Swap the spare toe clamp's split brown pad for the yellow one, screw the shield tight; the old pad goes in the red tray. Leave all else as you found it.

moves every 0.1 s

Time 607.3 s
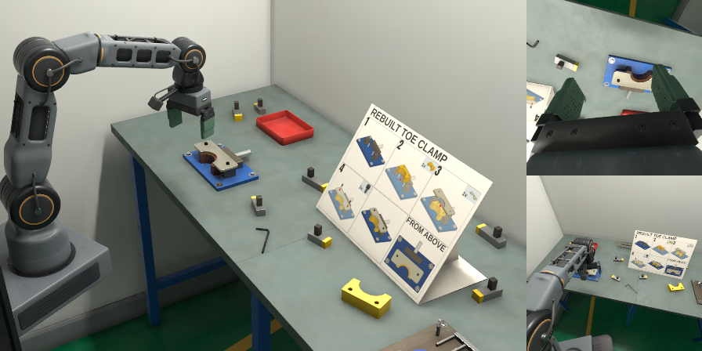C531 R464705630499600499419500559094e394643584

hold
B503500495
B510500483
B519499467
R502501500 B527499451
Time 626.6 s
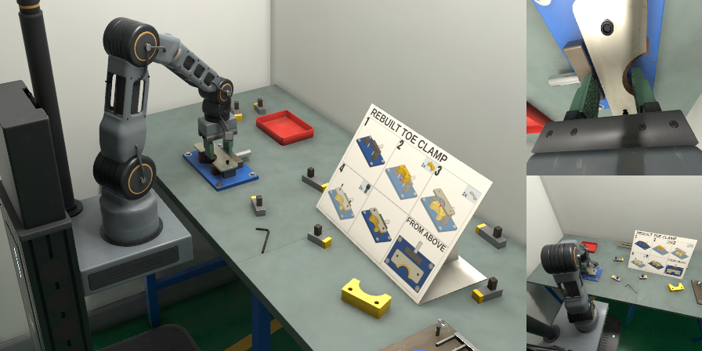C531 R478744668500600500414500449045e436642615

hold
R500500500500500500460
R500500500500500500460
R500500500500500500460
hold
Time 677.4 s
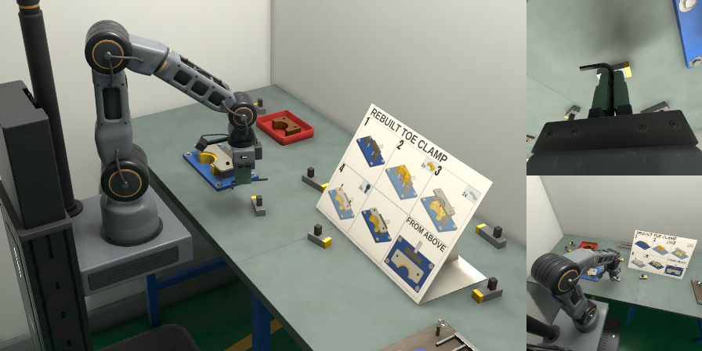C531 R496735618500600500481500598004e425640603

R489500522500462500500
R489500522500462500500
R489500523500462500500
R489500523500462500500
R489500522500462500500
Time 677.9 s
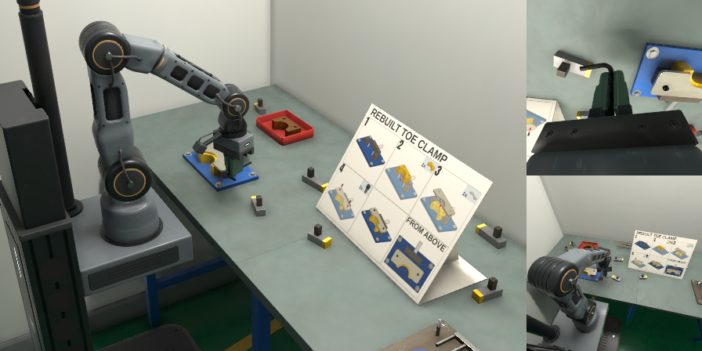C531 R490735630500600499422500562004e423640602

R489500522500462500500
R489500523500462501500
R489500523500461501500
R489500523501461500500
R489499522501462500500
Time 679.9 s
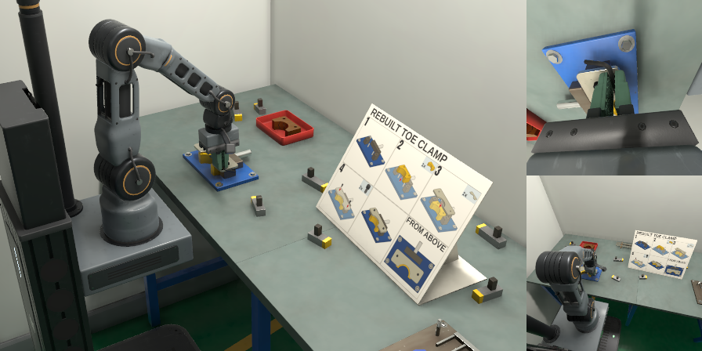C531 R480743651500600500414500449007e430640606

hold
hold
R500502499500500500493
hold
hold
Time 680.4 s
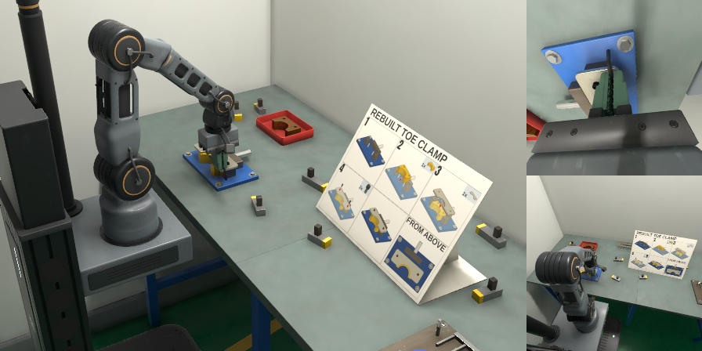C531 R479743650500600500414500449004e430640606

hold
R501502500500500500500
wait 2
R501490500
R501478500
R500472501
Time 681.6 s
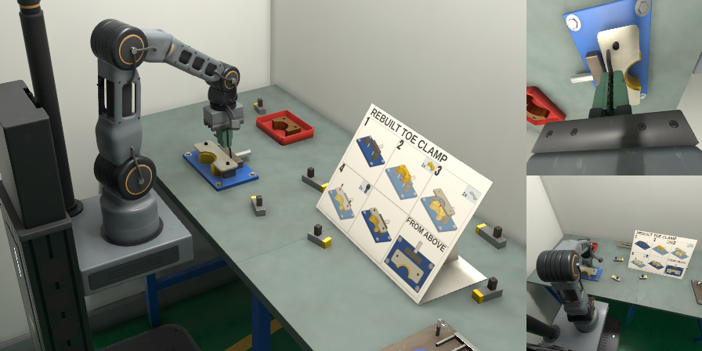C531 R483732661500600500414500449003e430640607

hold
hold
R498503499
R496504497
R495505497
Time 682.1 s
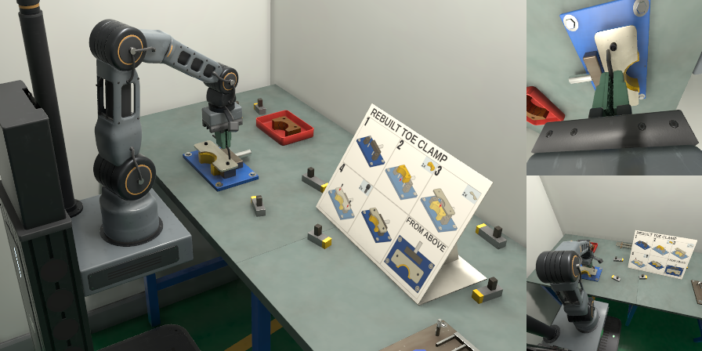C531 R482732660500600500414500449003e430640607

R495505497500502500500
R499504498500508500500
R504503500500515500500
R506502503500519501500
R506501504500520501500
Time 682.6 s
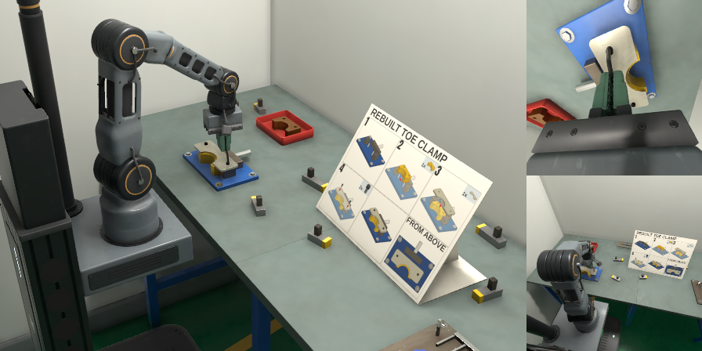C531 R482734660499600500405500469003e431640608

R504500504500520500500
R502501502500520500500
R503501500500520500500
R504501499501520500500
R505501498501520500500
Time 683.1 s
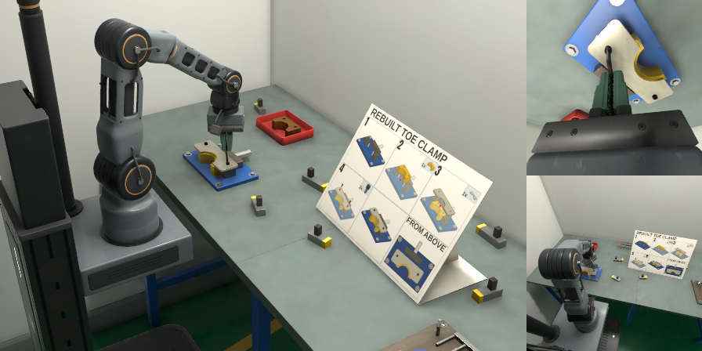C531 R484735661500600500400500502003e432641609

R506501498500520500500
R507502499500520501500
R506502500500520501500
R504502500500520500500
R503502500500519500500
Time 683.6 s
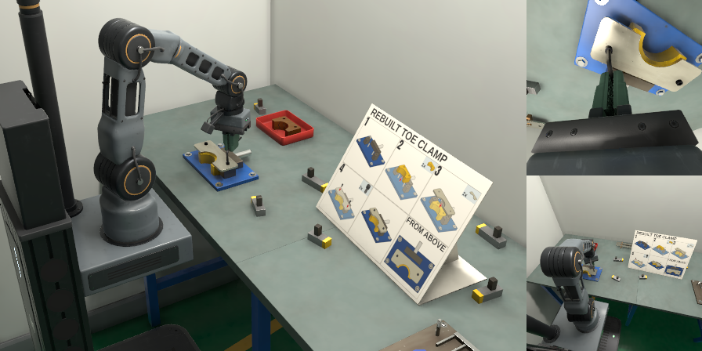C531 R487735660500600500408500539003e434641611

R503502499500519500500
R504502497501520500500
R504501497501520500500
R504500496500521500500
R504501496500521500500
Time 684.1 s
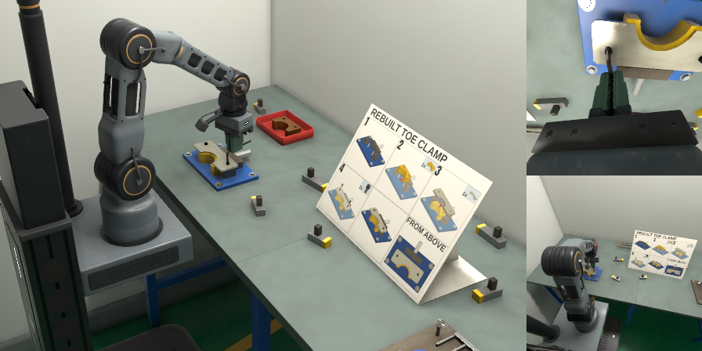C531 R490735659500600500430500571003e435641611

R504501496500521500500
R503501496500521501500
R503501496500521501500
R502501496500521500500
R502500495500522500500
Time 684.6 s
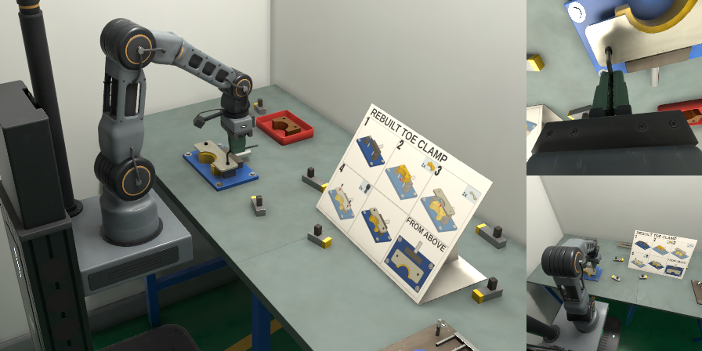C531 R491735657501600501459500591004e435641610

R502501495500522501500
R502501496500520501500
R501501497499514501500
hold
hold
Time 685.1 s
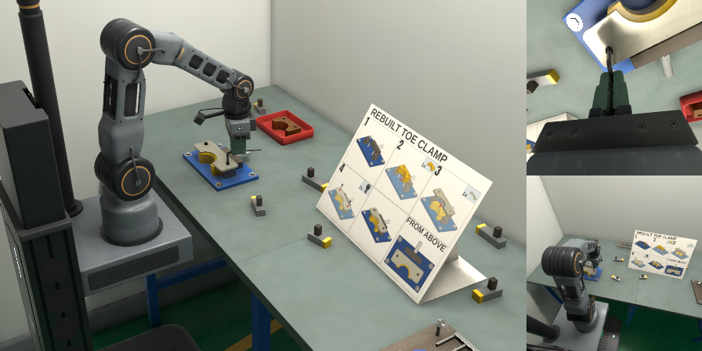C531 R492735655500600500480500598004e435641610

R500500501500502500500
R500500501500503500500
R500500499500509500500
R500500497501516500500
R500500496501520500500
R500500496500521501500
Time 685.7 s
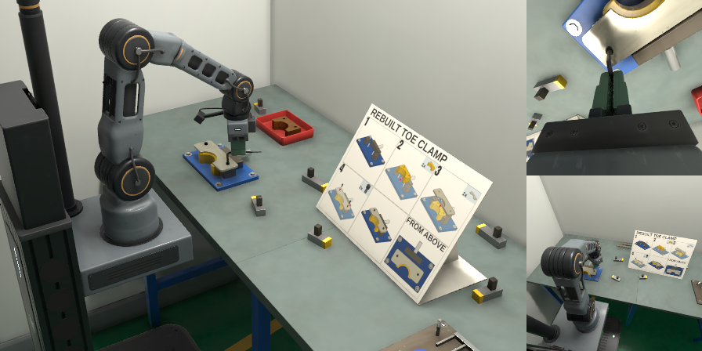C531 R492735654501600501496500600004e434641609

R500501496500520501500
R500501496500520501500
R499500496500521501500
R499500496500522501500
R499500496500522501500
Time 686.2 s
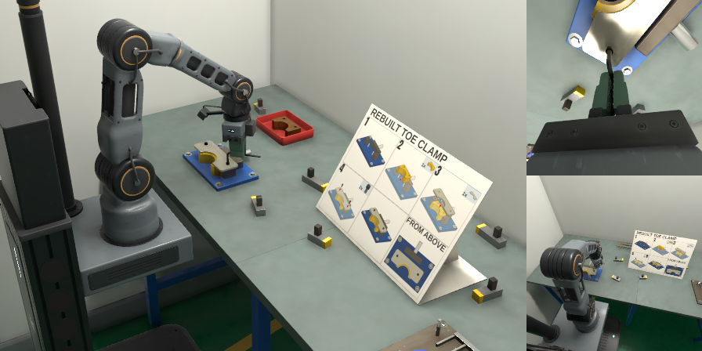C531 R492735651501600500528500596004e433641608

R499500496500521501500
R498501496501521501500
R498500496501522501500
R498501496500522501500
R498501497500522501500
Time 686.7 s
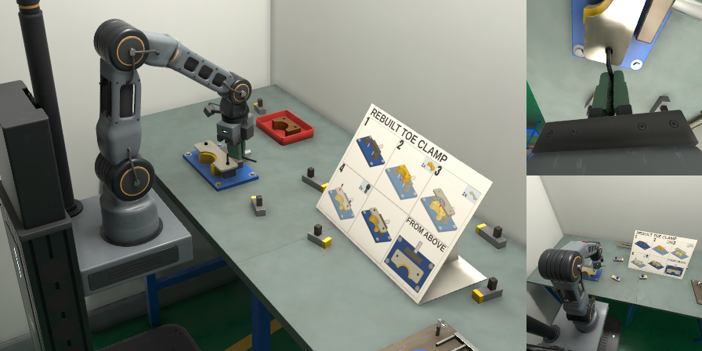C531 R491735649501600500557500582004e432640607

R497501496501522501500
R497501496501521501500
R497501497500515501500
hold
hold
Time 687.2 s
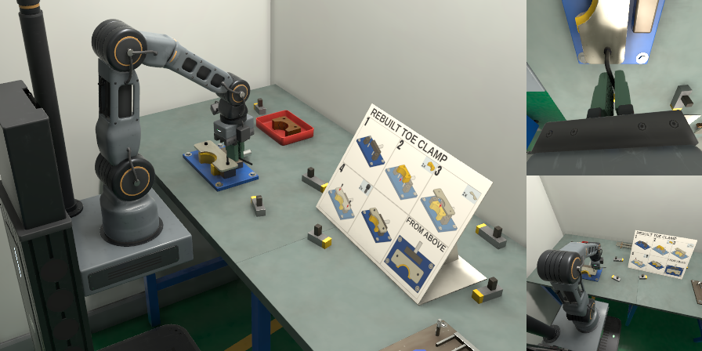C531 R490735648501600500574499567006e431640606

R500501500500497501500
R501501502500490501500
R503500503500487500500
R503500504500486500500
R503497503500491500500
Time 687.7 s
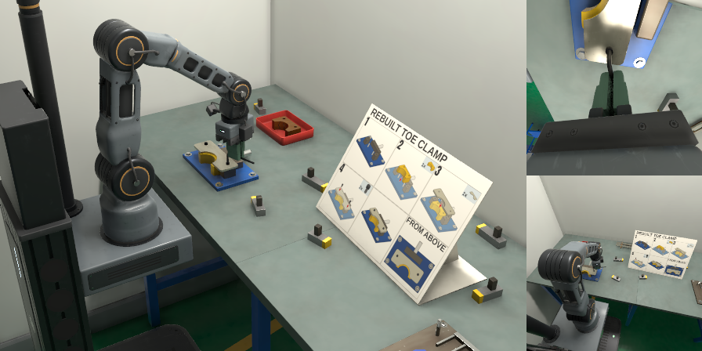C531 R491735649500600500560500580003e432640607

R501494502
R501491501
R499491501500497500500
R495494508500483500500
R490498516500468500500
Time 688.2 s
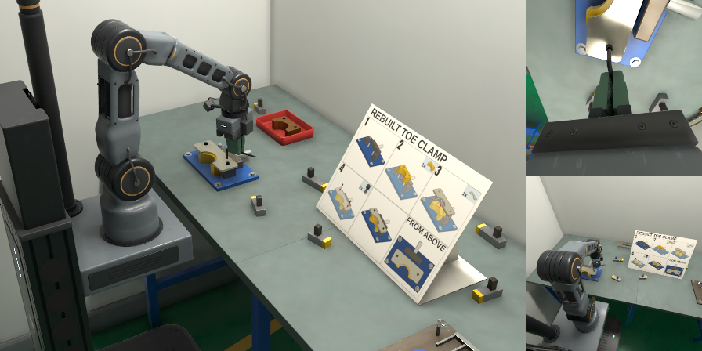C531 R491732650500600500555500584003e430640606

R487501521500461500500
R487501521500460500500
R487500521500460500500
R487499521500460500500
R487500520500460500500
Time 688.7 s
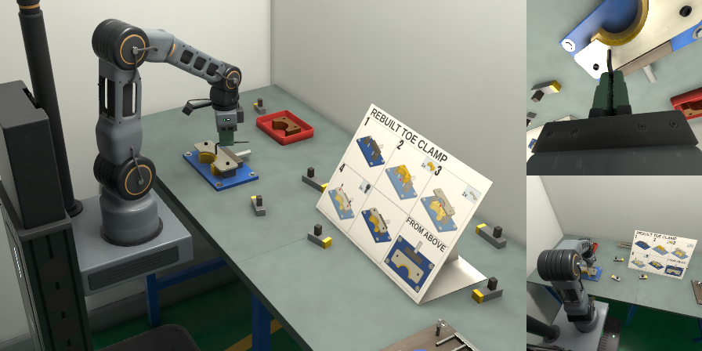C531 R483732662500600500479500598003e431641608

R487500520500460500500
R487500521500461500500
R487500521500461500500
R487500520500460500500
R487500520500460500500
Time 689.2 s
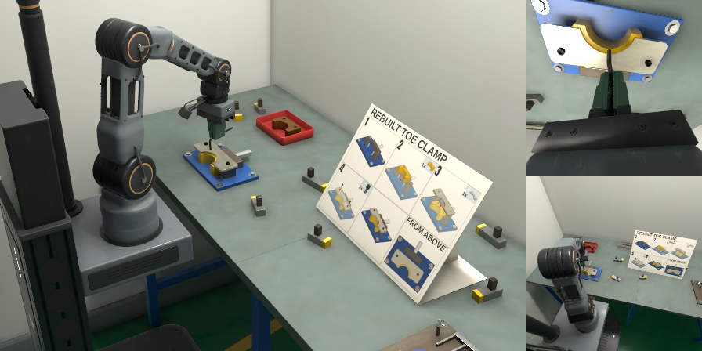C531 R476732673500600500419500559003e433641612

R487500521500460500500
R487500521500460500500
R487500520500460500500
R487500520500460500500
R487500520500460500500
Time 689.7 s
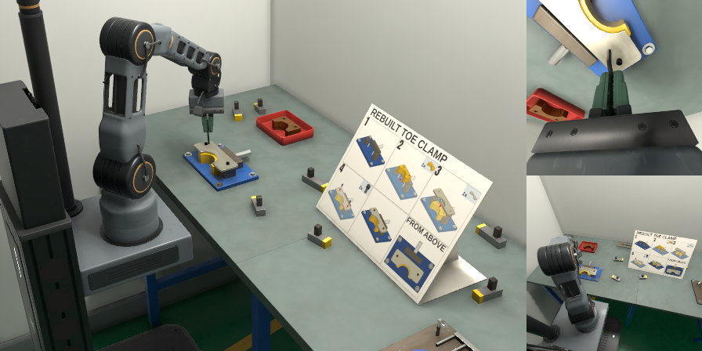C531 R469732683500600500401500488003e434642617

R488500519500463500500
R492500512500477500500
hold
hold
hold
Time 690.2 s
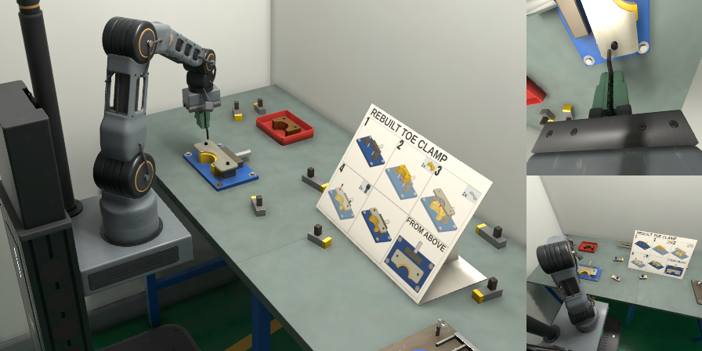C531 R466732689500600500411500455003e434643620

hold
R497503498
R495506497500501500500
R499506498500508500500
R504504499500515500500
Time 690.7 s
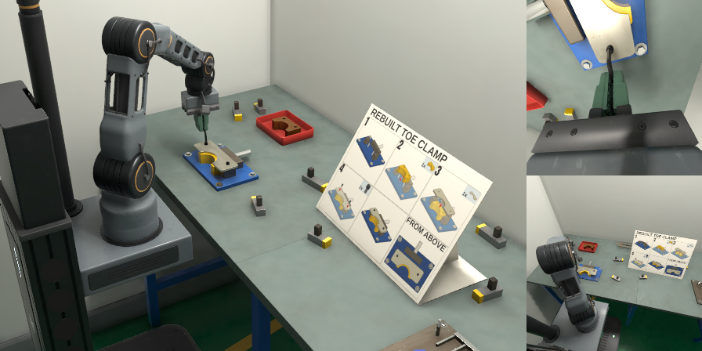C531 R465734688500600500407500462003e434642620

R506502502500519501500
R505501503501520500500
R504501503500520500500
R503500502500520500500
R503500500500520500500
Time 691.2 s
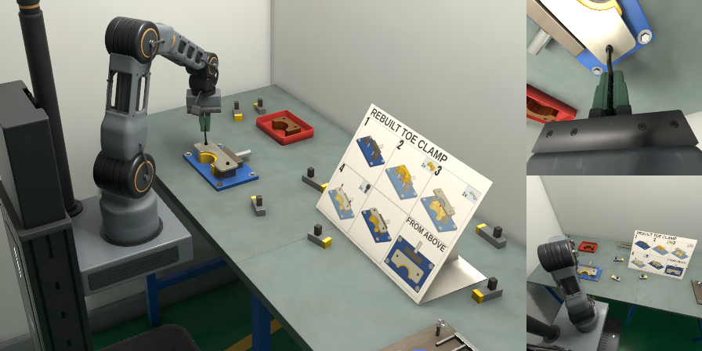C531 R467735689500600500400500498003e435643622

R504500498501520500500
R506501498501520500500
R507501498500520501500
R507502499500519501500
R506502500500519500500
